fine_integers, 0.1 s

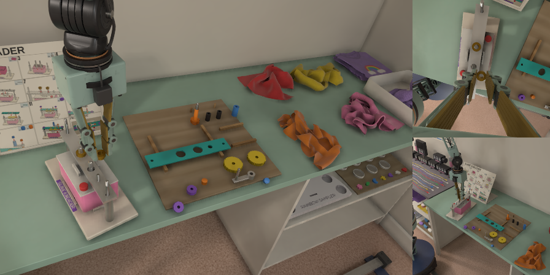R 558 83 185, 2 -2 -100, 88 -48 2, 23. Base. Camera 78 -310 780, 72 20 -66, 39 -91 14
55793,8346,18512,26792,15964,89,2325,0,0,0

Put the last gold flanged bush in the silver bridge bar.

54410,10186,18312,27134,15849,-25,22,1,10,4
